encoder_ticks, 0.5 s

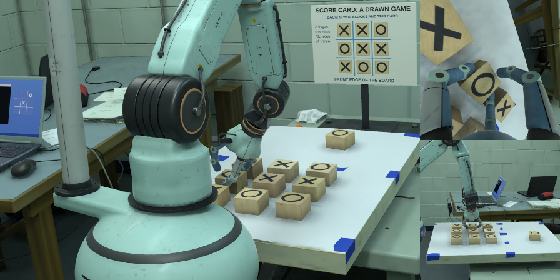R joints -6 40 125 76 37 -107, 370 187 40, -5 59 -81, 77 54 35, 52, tips 0 -39 147, 19 11 143, -35 22 147. Torso joints 322. Base. Camera -882 -836 657, 73 61 -31, 62 -78 -10
1983,2499,3475,2914,2468,827,52,0,-39,147,19,11,143,-35,22,147,322,0,0,2048

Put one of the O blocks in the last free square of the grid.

1982,2502,3476,2919,2466,822,60,0,-43,146,23,14,143,-39,25,147,322,0,0,2048
